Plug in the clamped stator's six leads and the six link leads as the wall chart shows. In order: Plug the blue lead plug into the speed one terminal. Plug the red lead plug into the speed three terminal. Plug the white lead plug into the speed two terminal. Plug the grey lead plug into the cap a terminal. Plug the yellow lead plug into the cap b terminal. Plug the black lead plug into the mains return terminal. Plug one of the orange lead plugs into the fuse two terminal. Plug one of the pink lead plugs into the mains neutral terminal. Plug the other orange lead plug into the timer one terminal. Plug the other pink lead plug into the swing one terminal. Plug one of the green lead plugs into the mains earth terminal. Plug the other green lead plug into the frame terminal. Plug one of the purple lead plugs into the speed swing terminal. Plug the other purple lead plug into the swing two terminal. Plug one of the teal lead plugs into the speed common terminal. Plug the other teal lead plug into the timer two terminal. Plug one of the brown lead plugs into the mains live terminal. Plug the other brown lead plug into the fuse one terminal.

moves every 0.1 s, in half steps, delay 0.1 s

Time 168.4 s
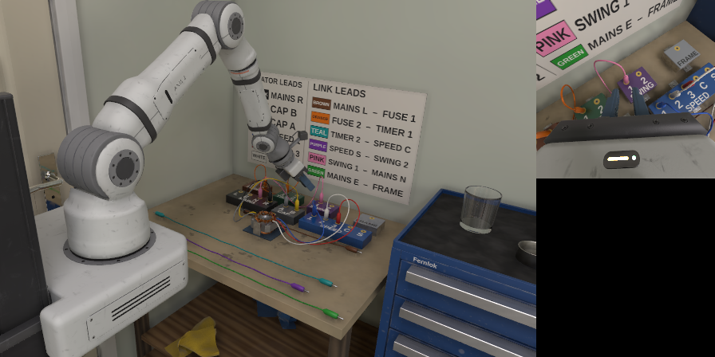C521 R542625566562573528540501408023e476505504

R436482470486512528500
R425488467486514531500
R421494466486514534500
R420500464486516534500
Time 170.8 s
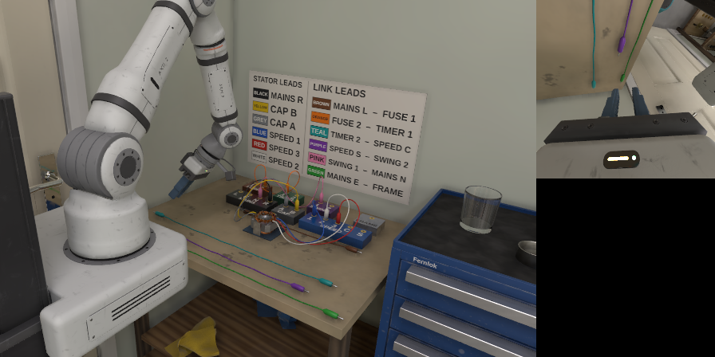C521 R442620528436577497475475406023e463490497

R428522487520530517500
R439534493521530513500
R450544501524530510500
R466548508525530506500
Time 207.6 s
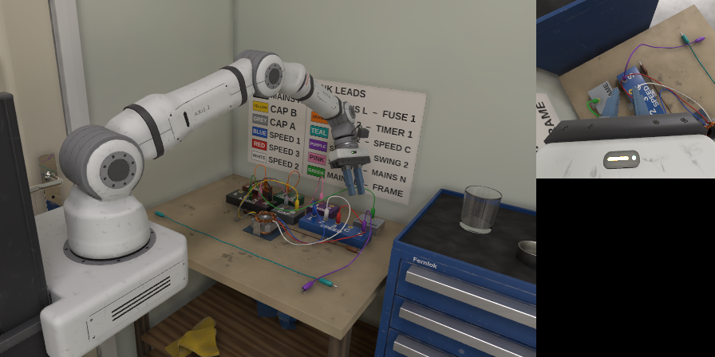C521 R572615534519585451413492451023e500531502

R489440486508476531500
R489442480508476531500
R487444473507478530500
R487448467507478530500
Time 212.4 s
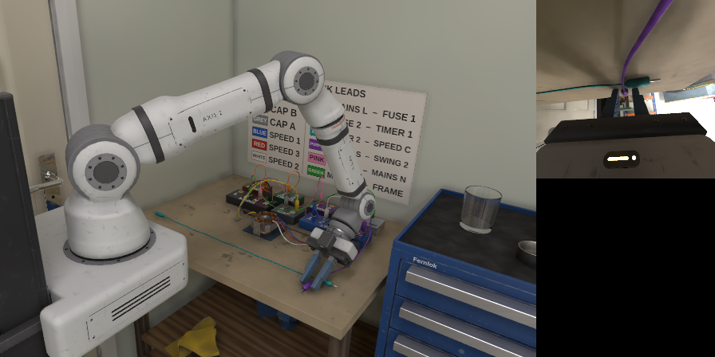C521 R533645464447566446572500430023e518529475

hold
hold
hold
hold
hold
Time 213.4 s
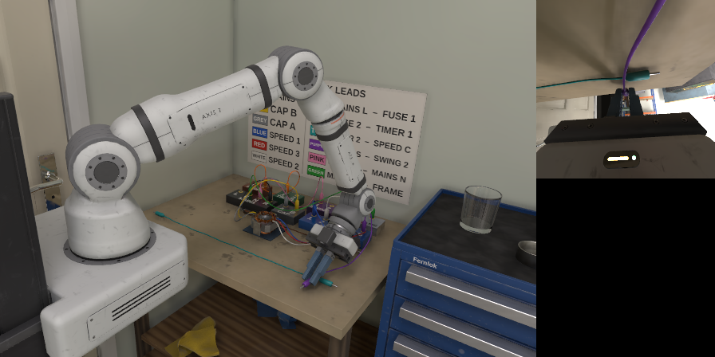C521 R532642464448566446572500430011e517527474

R510416524520492492500
R513406535527490487500
R515408547530488487500
R518414561530488487500
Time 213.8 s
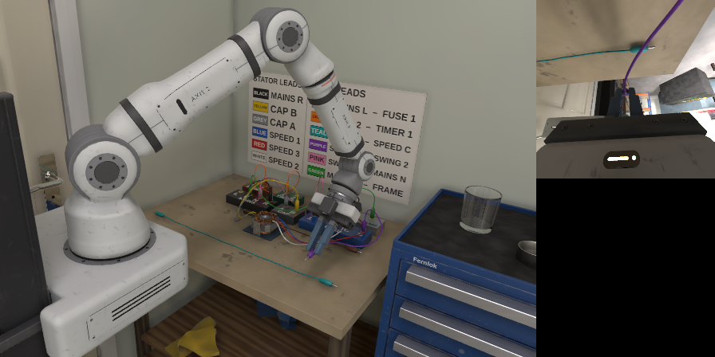C521 R534626469455576453576504435011e509509472

R522424574531488486500
R525432582531488486500
R527444589531488486500
R529452598531488486500
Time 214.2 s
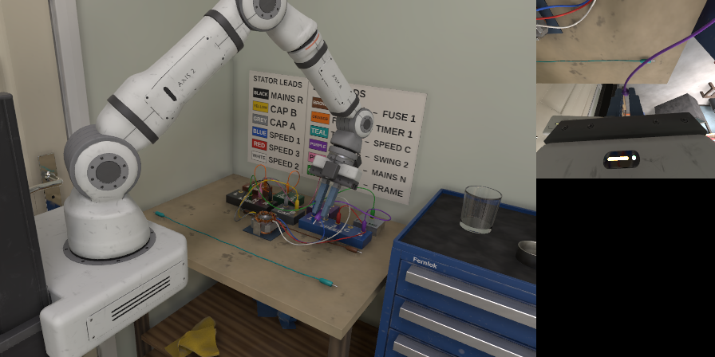C521 R539609484468589468582510444011e498495470

R529462603531488486500
R529472606531488486500
R532482609531488486500
R532490609531488486500
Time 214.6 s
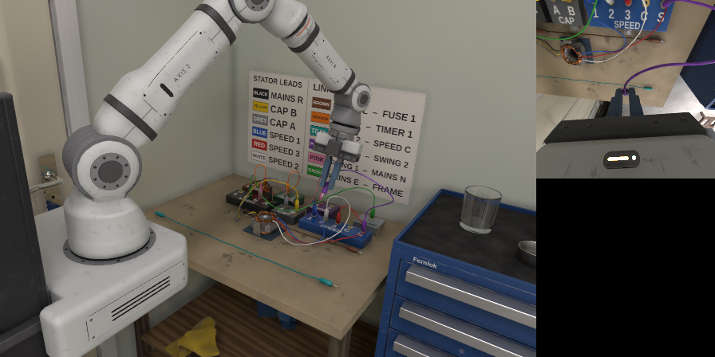C521 R546600509481598489589512456011e492492472

R531500610533488485500
R531510610533488485500
R531520610531488486500
R531532608531488486500
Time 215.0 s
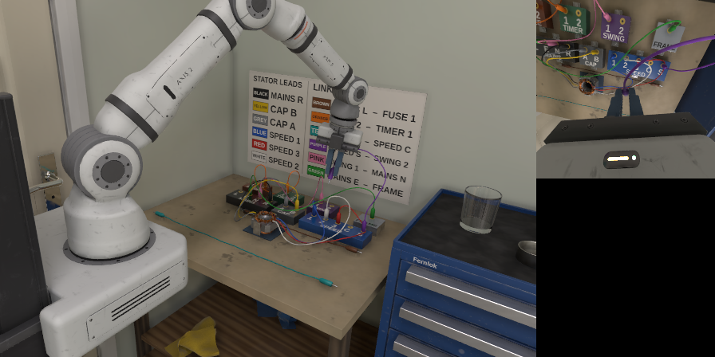C521 R552600532492599511594511467011e493495478

R528544602533488485500
R525556593533488485500
R522570579533488485500
R518580567533488485500
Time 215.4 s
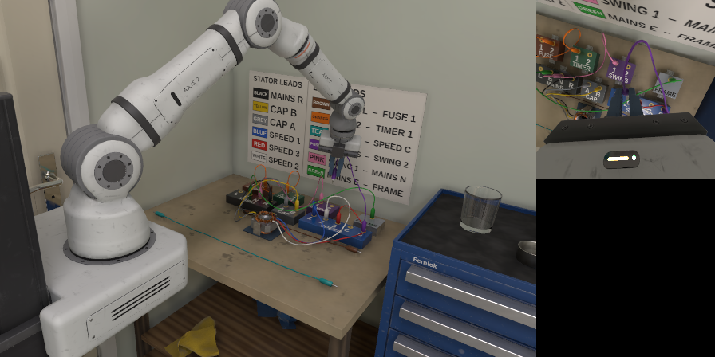C521 R558610553500595532597508478011e496504485

R511574545533488487500
R507564527530488487500
R503546511525490489500
R500530503517494492500
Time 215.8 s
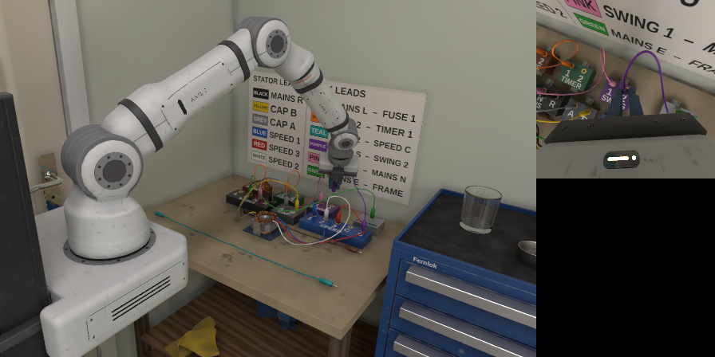C521 R561624563505585553599502488011e501514488

R501512499
hold
hold
hold
R497512500501500499500
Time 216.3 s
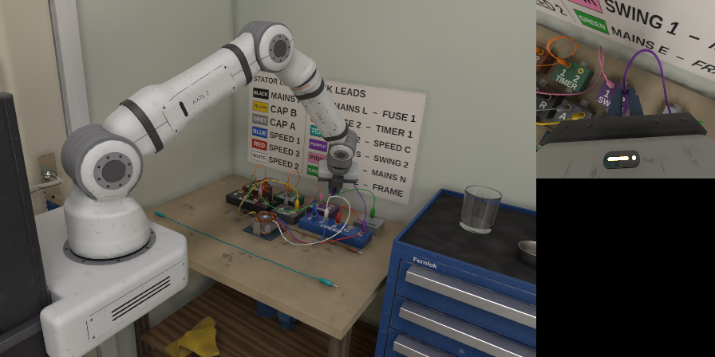C521 R561626563506582557599499490011e503516488

R497524500
R499524501
R501516504
R500512506
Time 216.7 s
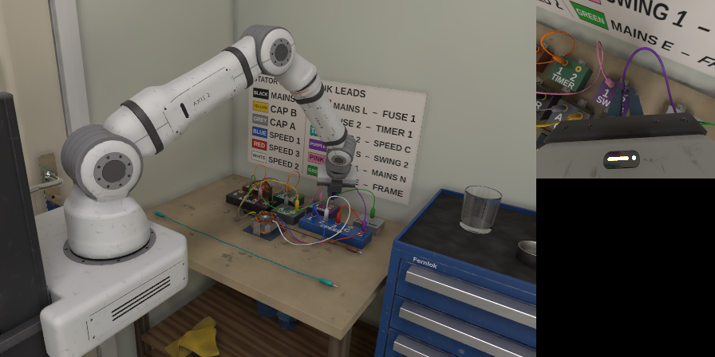C521 R561630563507582558599499490011e504518489

R500510506
R501508507
R501508507
R500510506
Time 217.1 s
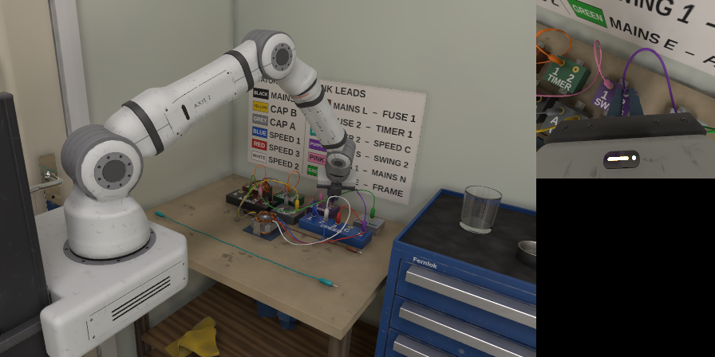C521 R561633564507582557599499490011e504520490

R499512501
R500518500
R500526500
R500530500
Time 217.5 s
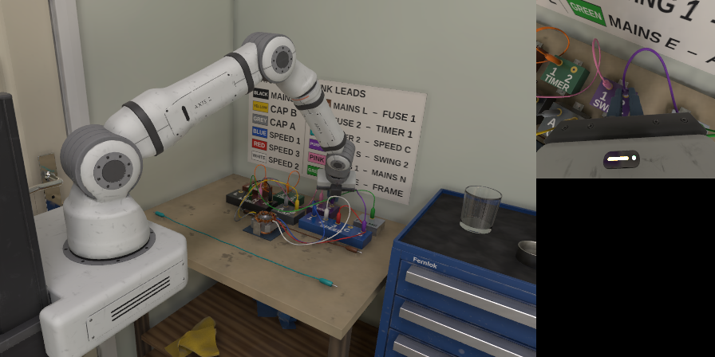C521 R561634565507581558599499490011e505522491

R500534500
R500534500499500501500
R500526500
R499516501
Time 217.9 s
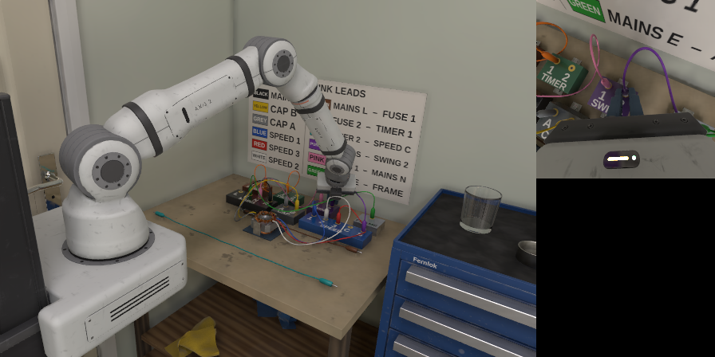C521 R561636565507580560599499490011e506524491

R499508501
R499502501
R499500501
hold
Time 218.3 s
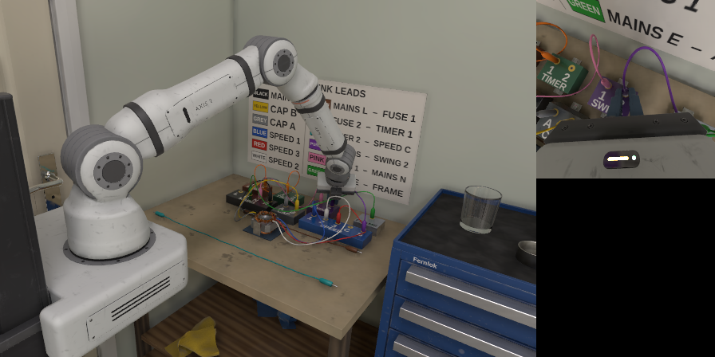C521 R561636565507581559599499490011e505523491

hold
R500500500499498501512
hold
hold
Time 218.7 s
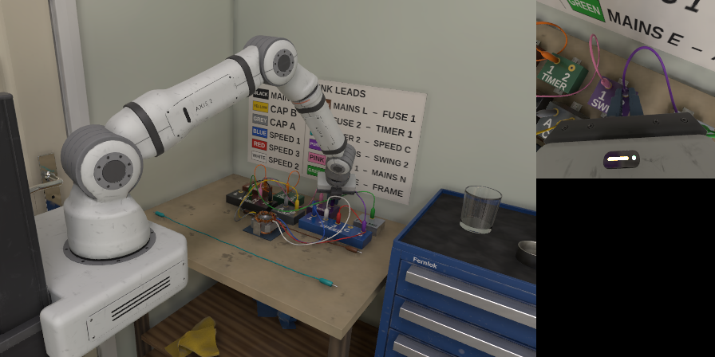C521 R561636565507581558599499490011e505523491

hold
R499498499
hold
R499492493
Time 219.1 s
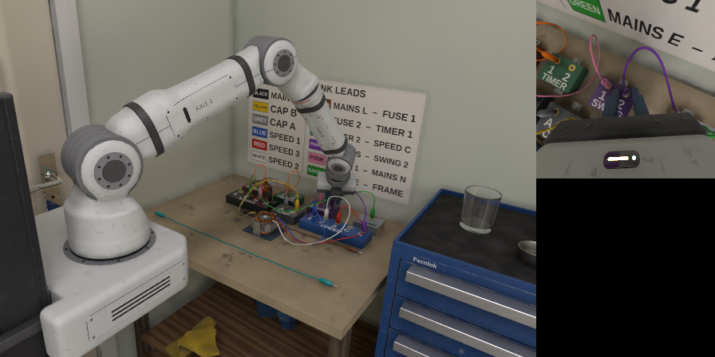C521 R561636565506581558600499490023e505523491

R497478483
R496458467
R495442452
R495432455497500497500
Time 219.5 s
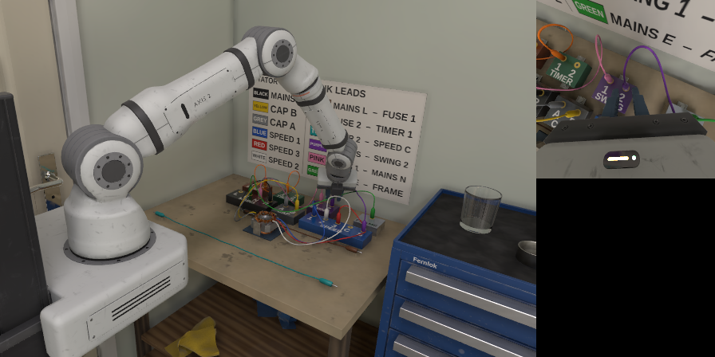C521 R560630560506581558600499490023e505518488

R497430469492496497500
R497424477483490494500
R497414475476486490500
R494406466472484486500
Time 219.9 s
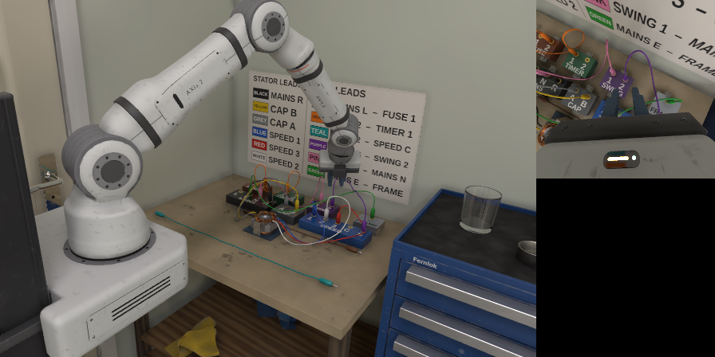C521 R560614553507586551600495495023e500505482

R489406458469484486500
R482416445468484487500
R472428432468482487500
R465442419469482486500
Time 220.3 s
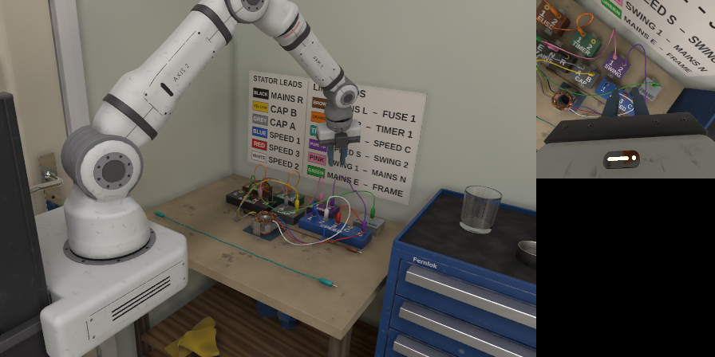C521 R557595543511594532598485509023e489492477

R459456411468482484500
R454472405466482486500
R452484404468482487500
R451494402468482487500
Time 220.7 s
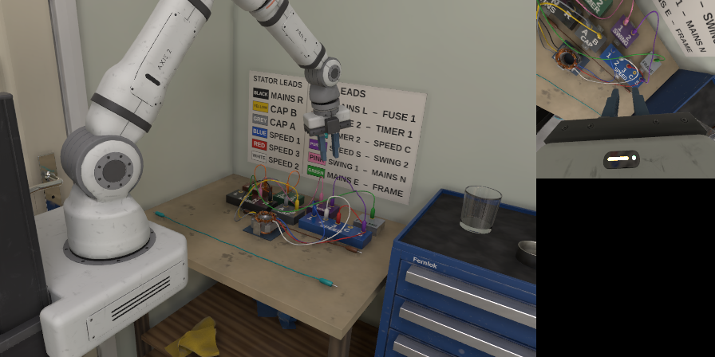C521 R548587524519597512594479526023e477480470

R451502402468482487500
R449510404468482487500
R452520404468482487500
R455532406468484487500
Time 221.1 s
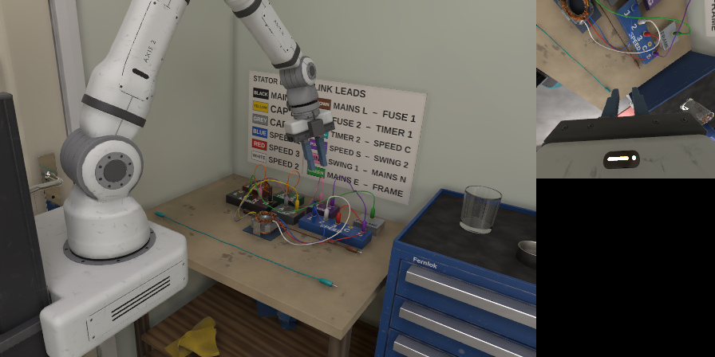C521 R537588503529596493587477543023e467473463

R459546414468484487500
R469562426468482487500
R480578441468482487500
R492588455469482486500
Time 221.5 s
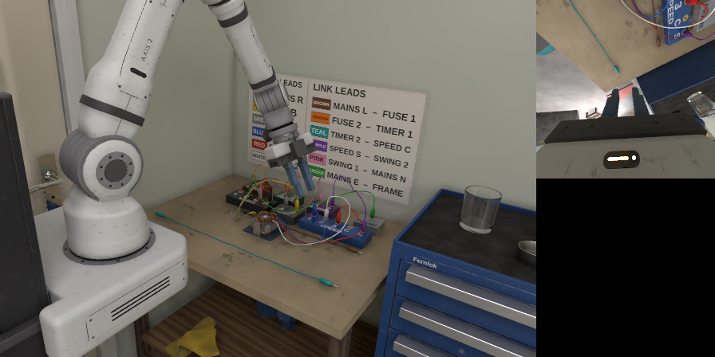C521 R530599486540588475579481558023e465472463

R499594467468482484500
R503596477469482486500
R509596486469482486500
R510584490469482486500
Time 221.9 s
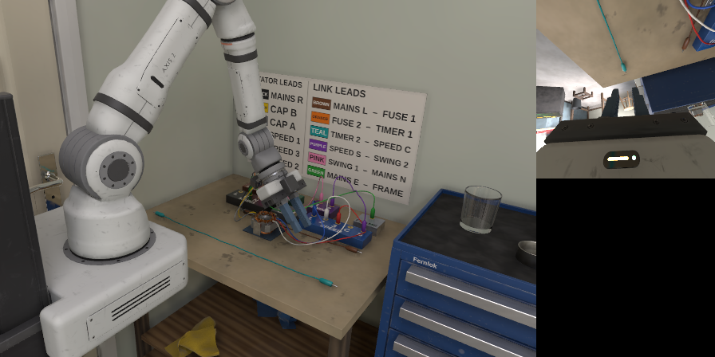C521 R530619479552576462569488571023e477484479

R510570493469482486500
R506550494473486487500
R504532496482490490500
R503516497489494494500
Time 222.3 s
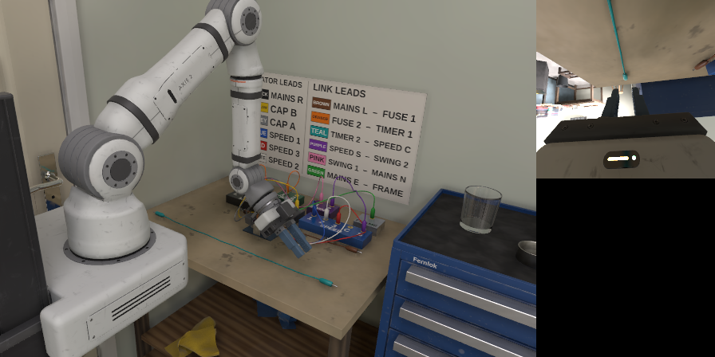C521 R531633478564562454560498580023e486504495

hold
hold
hold
R516504487
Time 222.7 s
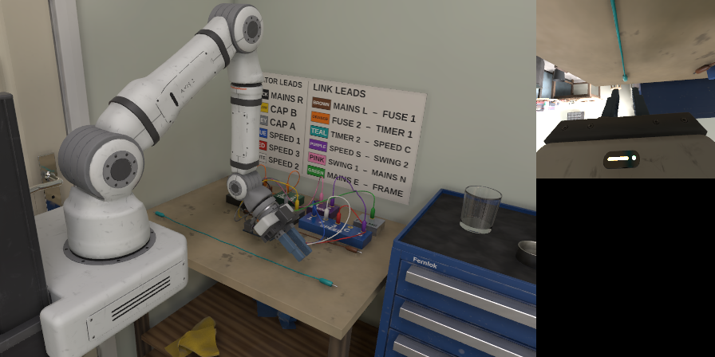C521 R532634477566559453558500581023e487508498

R533510476
R547522465
R551530463
R541536470
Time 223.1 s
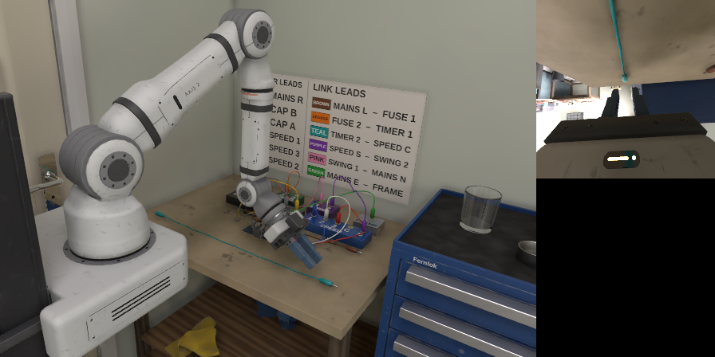C521 R539638472565559453559500581023e493510495

R526536483
R510530493
R503520497
hold
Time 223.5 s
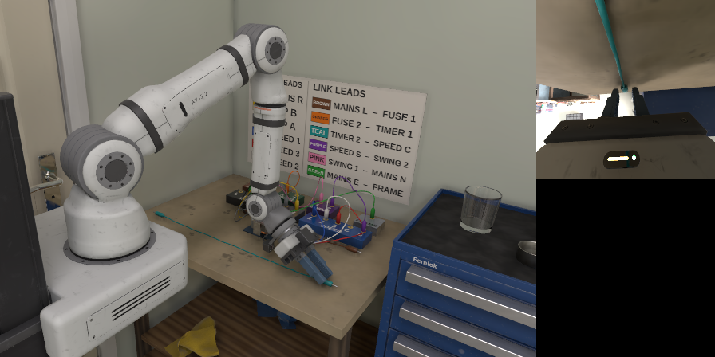C521 R544644469565559453559500581023e500517493

R500502500
hold
R500500500501500499477
hold
R499500499500500500500
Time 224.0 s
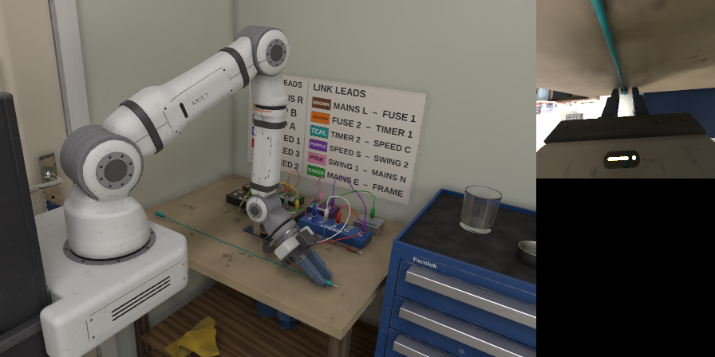C521 R544645469566559453559500581022e501518493

hold
hold
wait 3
R500490500
R500478500501500501500
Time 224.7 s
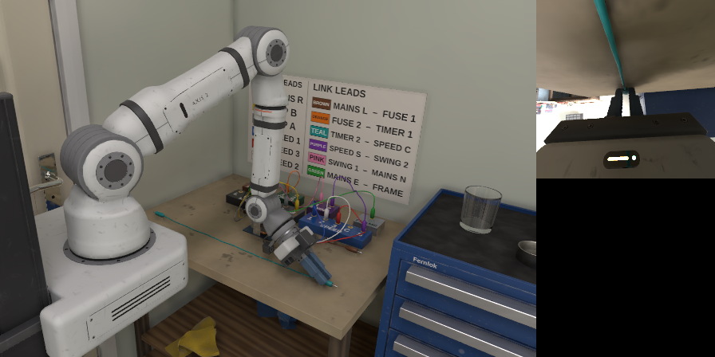C521 R544645469566559453558500581011e501518493

R499456501506502503500
R500438503511506506500
R501424507520512509500
R501416510525516511500
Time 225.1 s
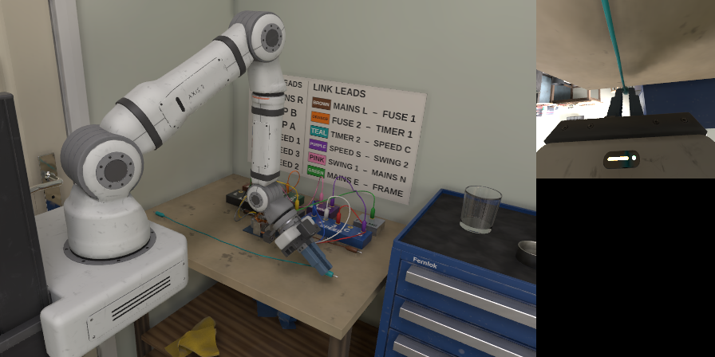C521 R544637469564562454560497580011e497509488

R503412514530518513500
R504412518531518514500
R510414524531518514500
R511416531531518514500
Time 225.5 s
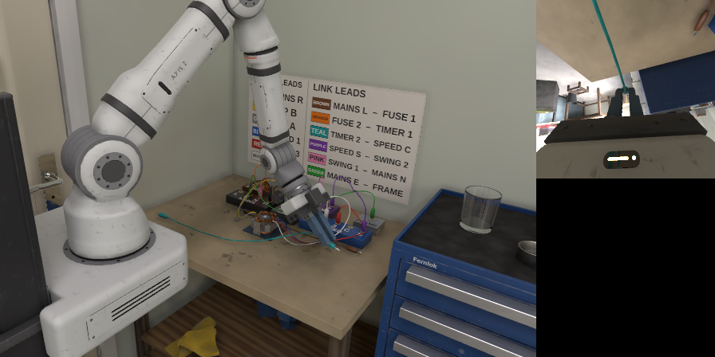C521 R544621471554574460569489572011e486488474

R515420538531518514500
R518422544530518516500
R522428551530518516500
R525436559531518514500
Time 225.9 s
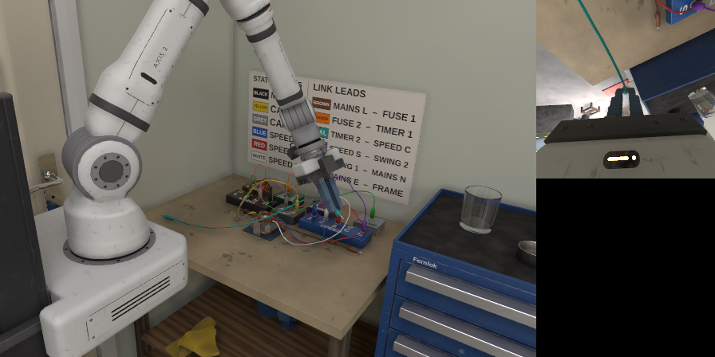C521 R548601480539588475580481557011e476477463

R531446568531518514500
R535458575531518514500
R539480582531518514500
R541500586531518514500
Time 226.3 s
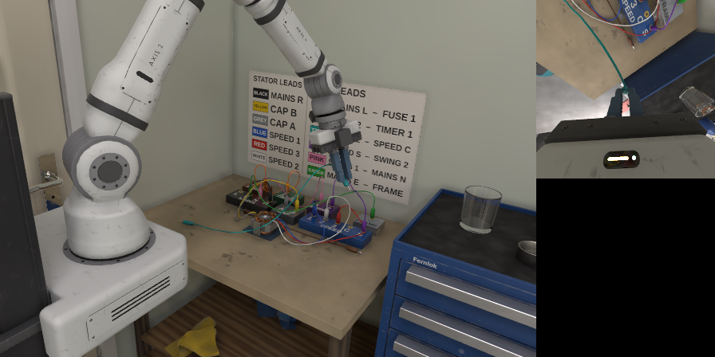C521 R554589494528596491589478541011e476476461

R539522585532516513500
R536538579532516513500
R531556568532518513500
R525570559532518516500
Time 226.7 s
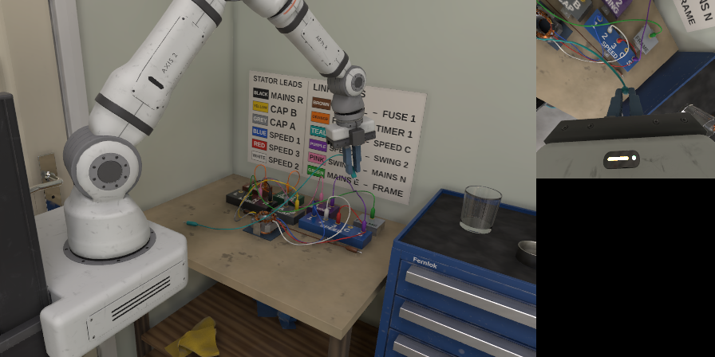C521 R562591510519598508594480527011e486484466

R520580548532518516500
R515586538531518514500
R510588530532518513500
R506586523532518513500
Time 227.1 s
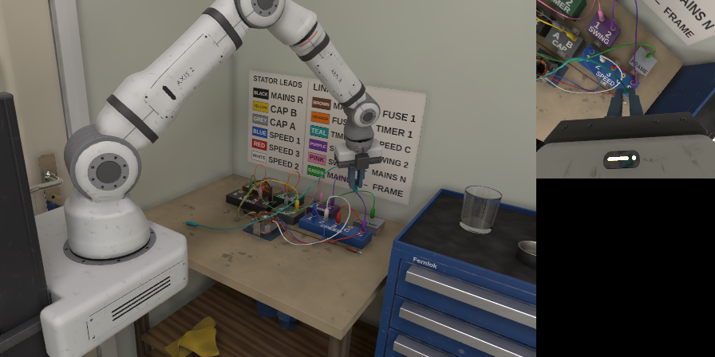C521 R568608523510594531599487508011e498495470

R500574514531518514500
R499560507528518514500
R499540504524514510500
R499522504516510507500
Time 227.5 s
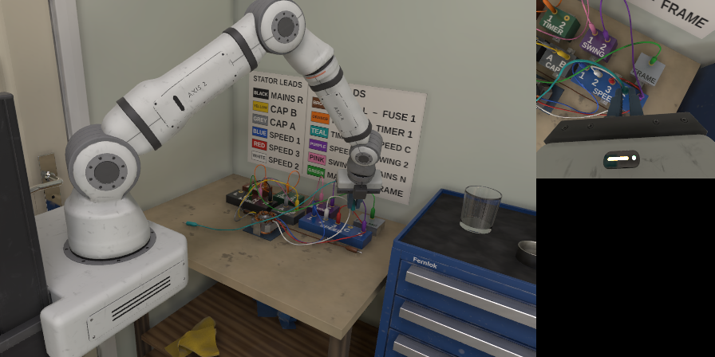C521 R569622527506587549600495495011e507506470

R499510501508506503500
hold
hold
hold
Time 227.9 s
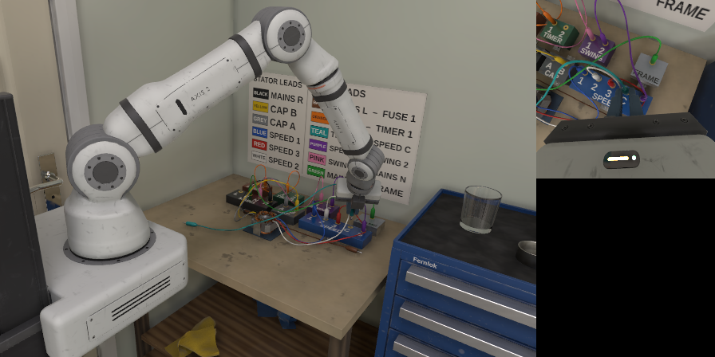C521 R569627527506582557599500489011e510509469

hold
hold
hold
hold
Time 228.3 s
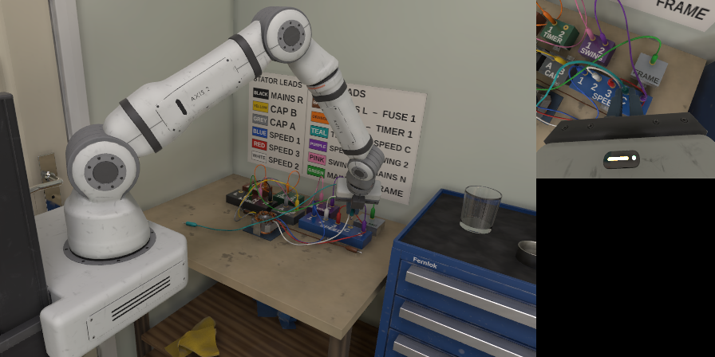C521 R569626527506582557599500489011e510508469

hold
hold
R500500500
R501512499501500501500
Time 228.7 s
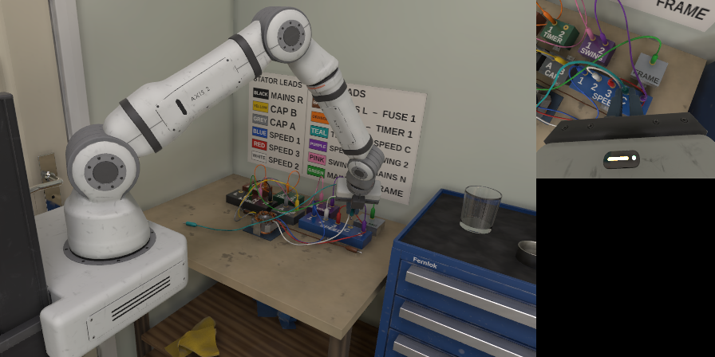C521 R569626527506582557599500489011e510508469

R503522497
R503524500
R501518501
R500514506
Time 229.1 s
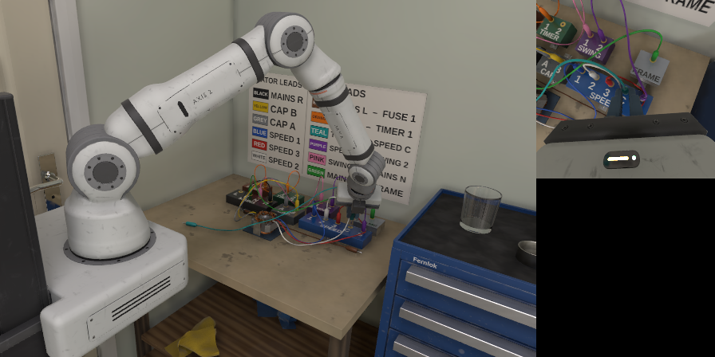C521 R569630527506581558599501489011e511511469

R501510507
R500508508
R499508507
R499510504
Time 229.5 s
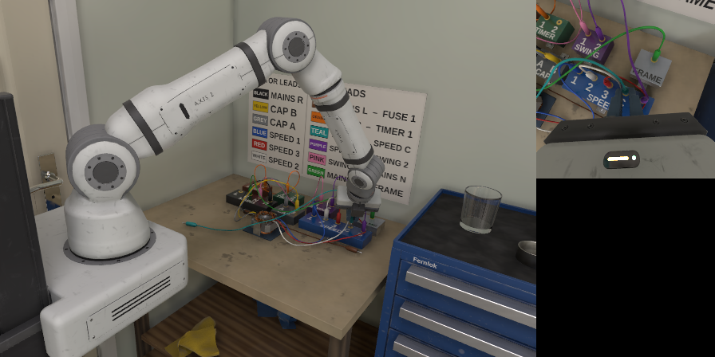C521 R569633529506581558599501489011e512513471

R500512500
R500520500
R500524500
R500526500
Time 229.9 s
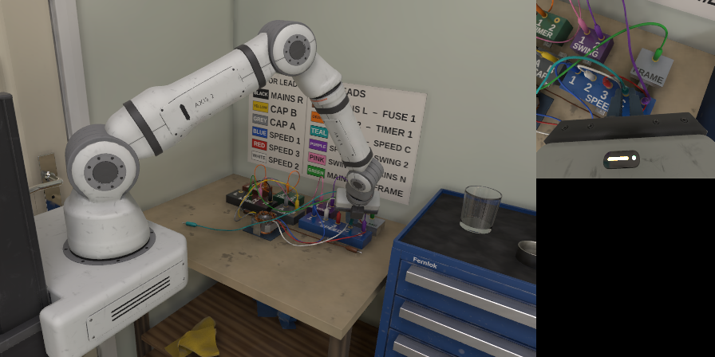C521 R569635529506581558599500489011e513515471

R500532500
R500530500
hold
R499514501
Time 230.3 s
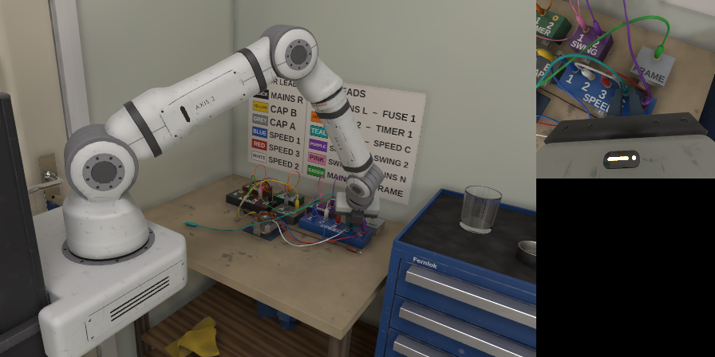C521 R569637529506580559599500489011e514517471

R499504501
R499500501
R500496500
hold
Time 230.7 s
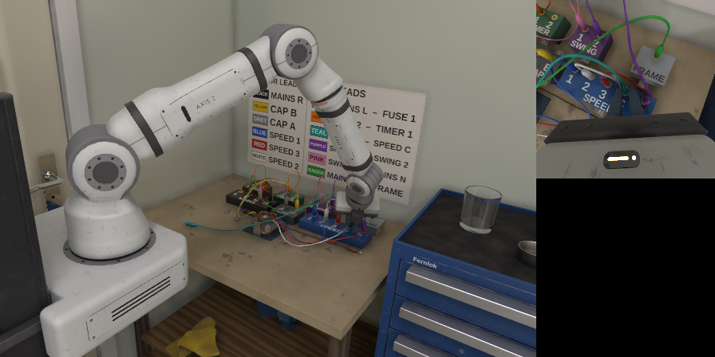C521 R569636529506581558599500489011e514516471

hold
R500496500500500500512
hold
hold
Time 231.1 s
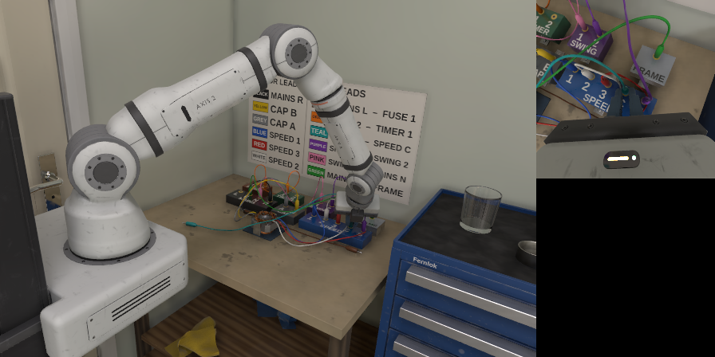C521 R569636529506581558599500489011e514516471

hold
R499494493
R497480483
R496460467
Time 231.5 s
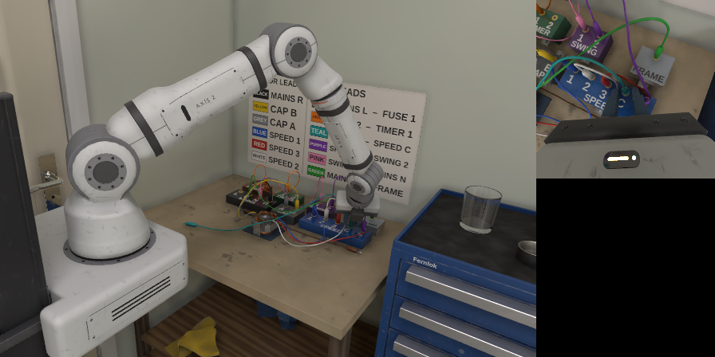C521 R569636528506581558599500489023e513515471

R495442452
R496432453500502503500
R496432470496506507500
R496430482490512513500
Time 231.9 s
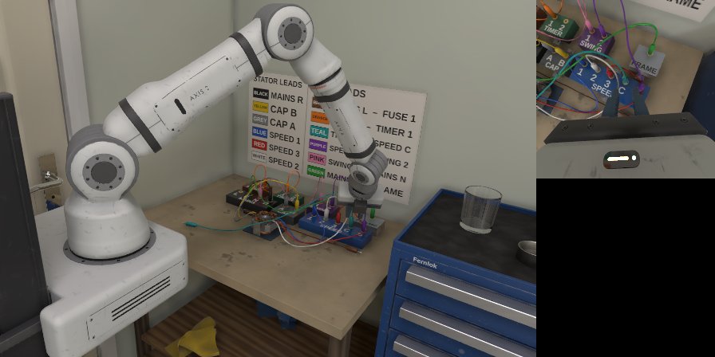C521 R569626521506581558599500488023e510506465

R494420486486518520500
R487412484484522524500
R477410483483522525500
R463418489483522525500
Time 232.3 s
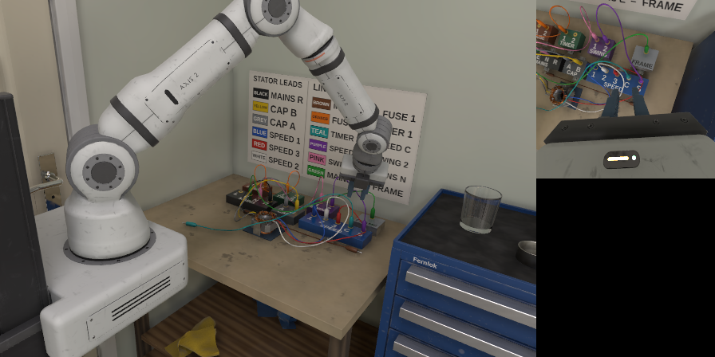C521 R567608516502587550596512476023e502495462

R445426496483524525500
R429440503483524525500
R418454508483524525500
R411466512483522525500
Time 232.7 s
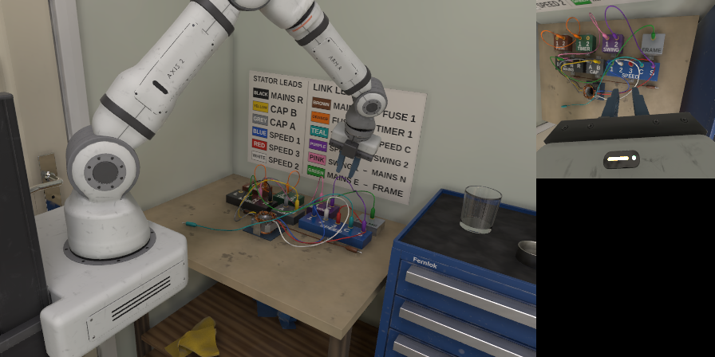C521 R556592515493592540587525458023e491485461

R407476514483522525500
R404484517483522525500
R404488519484524527500
R404492519484524527500
